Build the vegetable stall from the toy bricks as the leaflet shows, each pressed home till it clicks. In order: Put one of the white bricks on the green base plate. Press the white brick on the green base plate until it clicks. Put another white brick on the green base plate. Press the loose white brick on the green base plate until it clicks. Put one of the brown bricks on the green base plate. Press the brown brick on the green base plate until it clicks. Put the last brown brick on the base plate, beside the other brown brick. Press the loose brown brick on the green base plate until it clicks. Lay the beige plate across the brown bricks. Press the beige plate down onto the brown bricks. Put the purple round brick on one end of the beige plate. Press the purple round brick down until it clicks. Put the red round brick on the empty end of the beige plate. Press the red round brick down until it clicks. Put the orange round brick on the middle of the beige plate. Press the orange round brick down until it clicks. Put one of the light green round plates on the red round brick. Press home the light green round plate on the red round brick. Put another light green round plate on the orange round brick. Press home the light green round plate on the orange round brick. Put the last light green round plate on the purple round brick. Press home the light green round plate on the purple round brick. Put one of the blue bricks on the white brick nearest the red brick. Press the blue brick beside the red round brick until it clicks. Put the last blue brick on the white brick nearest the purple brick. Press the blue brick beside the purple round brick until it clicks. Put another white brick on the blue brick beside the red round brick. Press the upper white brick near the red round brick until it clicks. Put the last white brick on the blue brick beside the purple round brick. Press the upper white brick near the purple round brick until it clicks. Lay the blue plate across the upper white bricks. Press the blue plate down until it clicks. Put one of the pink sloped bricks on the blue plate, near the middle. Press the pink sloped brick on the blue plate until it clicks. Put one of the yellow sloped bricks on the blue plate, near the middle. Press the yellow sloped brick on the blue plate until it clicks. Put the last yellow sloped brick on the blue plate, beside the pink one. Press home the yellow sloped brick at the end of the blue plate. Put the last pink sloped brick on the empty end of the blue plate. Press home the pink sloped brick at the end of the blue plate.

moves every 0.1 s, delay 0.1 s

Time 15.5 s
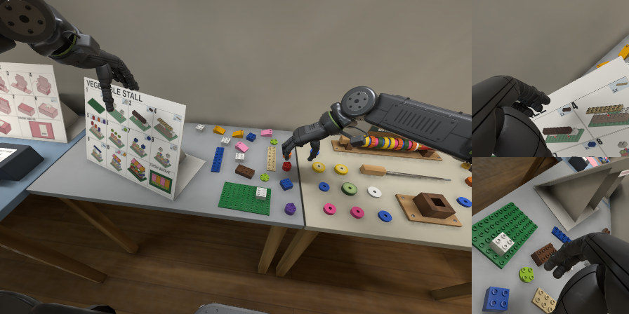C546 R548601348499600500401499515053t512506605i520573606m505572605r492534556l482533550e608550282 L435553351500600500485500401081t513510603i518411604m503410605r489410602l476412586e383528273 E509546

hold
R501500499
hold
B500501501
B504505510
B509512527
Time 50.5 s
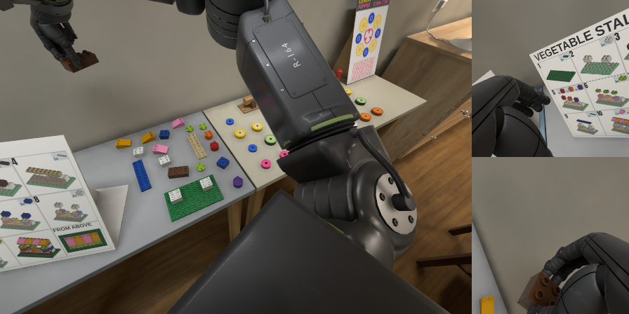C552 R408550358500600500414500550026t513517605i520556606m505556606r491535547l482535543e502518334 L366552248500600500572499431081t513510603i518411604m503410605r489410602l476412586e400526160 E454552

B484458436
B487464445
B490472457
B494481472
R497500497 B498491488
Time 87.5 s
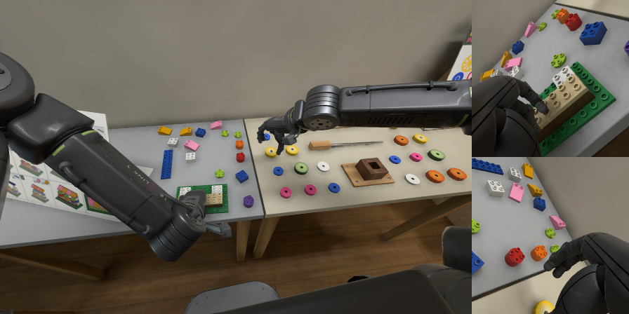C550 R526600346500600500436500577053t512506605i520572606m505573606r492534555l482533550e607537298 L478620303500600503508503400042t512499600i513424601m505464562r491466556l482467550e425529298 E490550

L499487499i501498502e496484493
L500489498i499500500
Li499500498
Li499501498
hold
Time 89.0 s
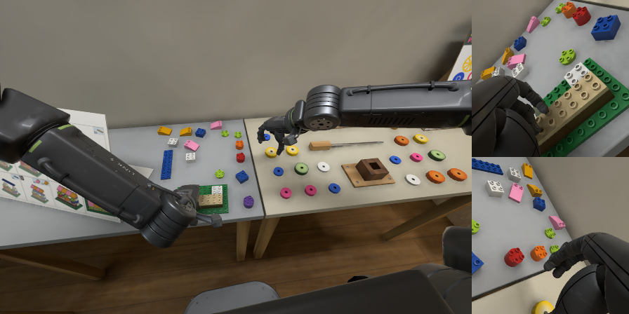C550 R526600346500600500436500577053t512506605i520572606m505573606r492534555l482533550e607537297 L473621306500600501508501400043t512499599i512423599m505464562r491466556l482467550e419528295 E490550

L499515499e505510505
Li501499502
hold
L498506499
L498499499i501499504
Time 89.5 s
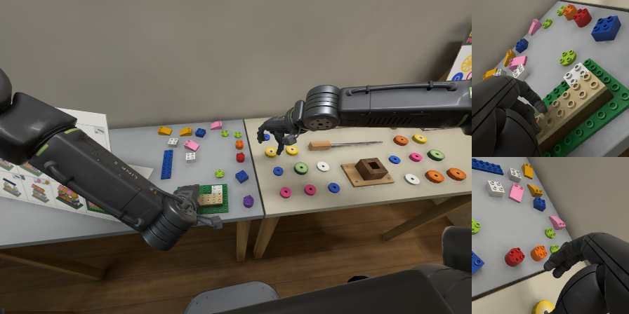C550 R526600346500600500436500577053t512506605i520572606m505573606r492534555l482533550e606537298 L473622307500600504508504400043t512499600i512423598m505464562r491466556l482467550e420529297 E490550

L498491499i501499504
L499485498
L499486498
Li500500499
L500494498
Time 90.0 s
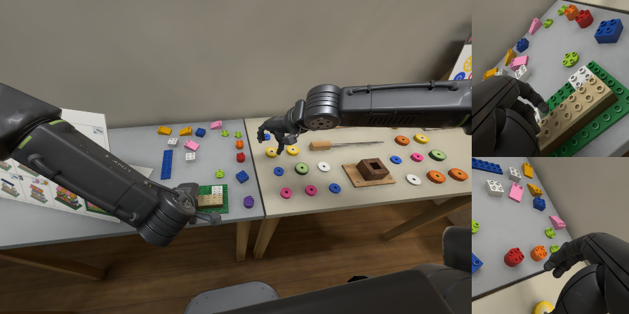C550 R526600346500600500436500577053t512506605i520572606m505573606r492534555l482533550e607537297 L473617306500600500508500400043t512499600i513422602m505464562r491466556l482467550e419525293 E490550

hold
hold
hold
L506501493
L512503488e517505509
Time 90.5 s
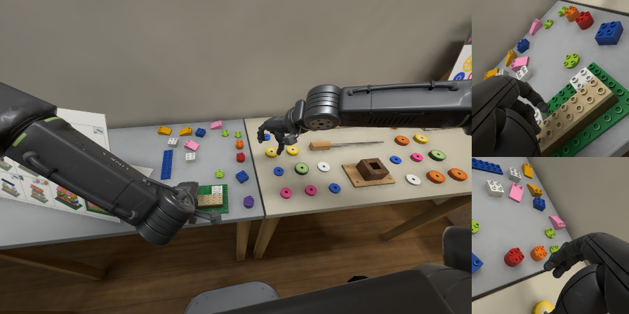C550 R526600346500600500436500577053t512506605i520572606m505573606r492534555l482533550e607537297 L474617306500600500508500400043t512499599i513422601m505464562r491466556l482467550e419524293 E490550

L514507487e520508511
L512510490
L507511494
L503511496
L500510498
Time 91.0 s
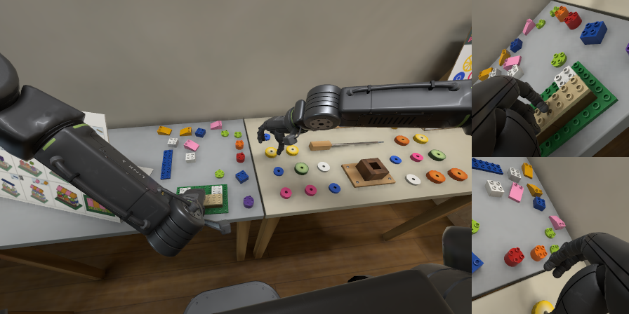C550 R526600346500600500436500577053t512506605i520572606m505573606r492534555l482533550e607537297 L478620302500600500508500400043t512499599i513422600m505464562r491466556l482467550e425528297 E490550

L499511498i500501500
L499512498i500502500
L499514499i500503501
L498513499
L498511499i501505503
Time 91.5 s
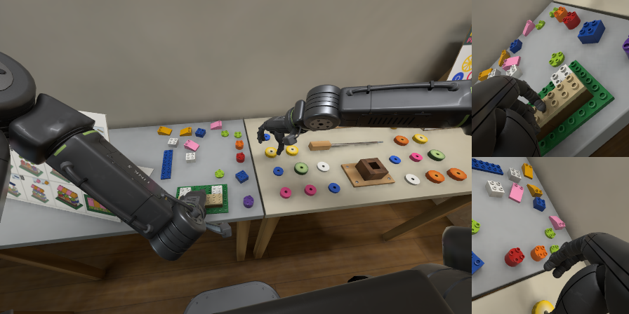C550 R526600346500600500436500577053t512506605i520572606m505573606r492534555l482533550e606537298 L478622303500600503508503400044t512499599i512421598m505464562r491466556l482467550e426531299 E490550

L498505499
L498498498
L498490498i502505504e496486494
R499499499 L499484498i501505503
L499484498i501505502
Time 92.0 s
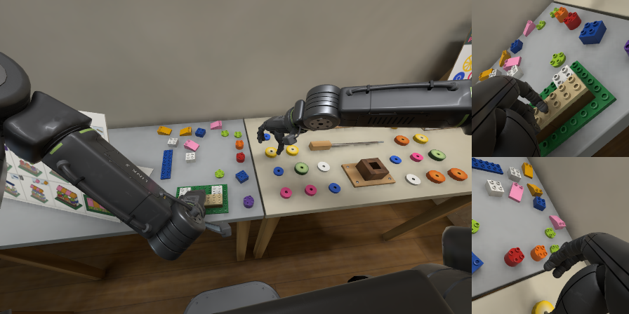C550 R526600346500600500436500577053t512506605i520572606m505573606r492534555l482533550e607537297 L478620302500600501508501400042t512499600i513424601m505464562r491466556l482467550e425528297 E490550

Li500500499
Li499498499
hold
Li499498499
Li500499499
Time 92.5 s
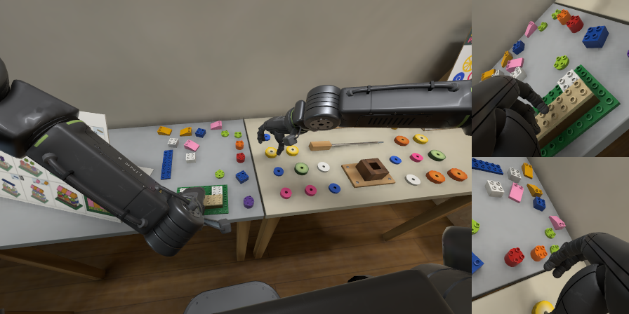C550 R526600346500600500436500577053t512506605i520572606m505573606r492534555l482533550e607537297 L478617302500600500508500400042t512499600i512424600m505464562r491466556l482467550e424525296 E490550

L500498499t500498498i500501497
L500492499t500497499i500502500
L500486500t501492499i501507500m500500499r500500499l501500499
L500485500t500498497i500501498m501500500r501500500l501500500
L499489500t500496500i500504499m500500499r500500499l500500499
Lt500493500i500508499m500500497r500500498l500500498
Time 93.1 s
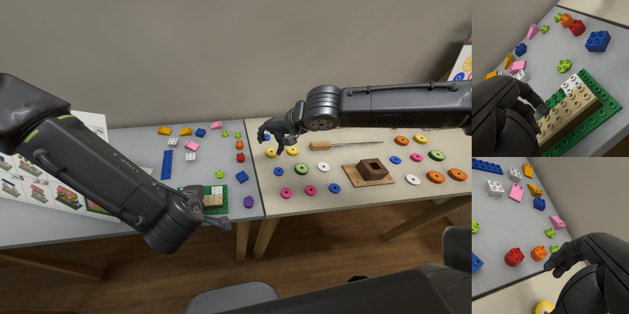C550 R526600346500600500436500577053t512506605i520572606m505573606r492534555l482533550e607537297 L478614302500600500508500400034t513493598i513428599m505464562r492466555l482467550e423523294 E490550

Lt500501500i500499500m500500501r499500500l500500501
L500499499t500498499i500502499m499500500r500500499l501500500
Lt500505498i500494498m500500502r500500501l500500501
Lt500500499i500500499
Lt500504499i500496500r500500501l500500501
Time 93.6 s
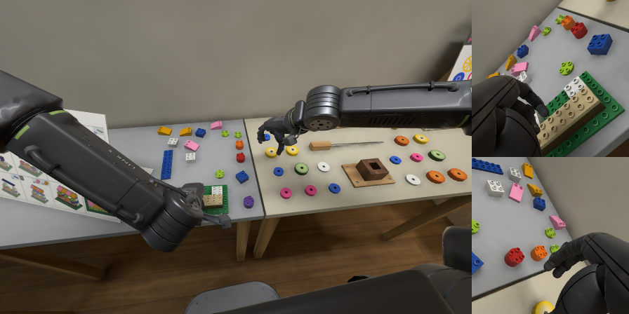C550 R526600346500600500436500577053t512506605i520572606m505573606r492534555l482533550e607537297 L478613303500600500508500400033t513492596i513429597m505464562r492466555l482467549e423522294 E490550

Li500498499
Lt500504501i501495502m500500504
Lt501507506i502492506m499497517
Lt503512508i503487508m499480536
Lt500513506i506486504m500454538
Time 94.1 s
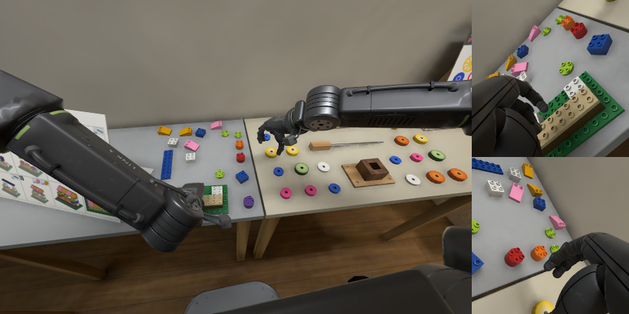C550 R526600346500600500436500577053t512506605i520572606m505573606r492534555l482533550e607537297 L478613303500600500508500400049t514501602i514418603m504461581r492466555l482467550e423522294 E490550

Lt500508502i505495502m501455525
Lt499503500i504498500m501469507
Lt499502499m501484499
hold
Lm500495500
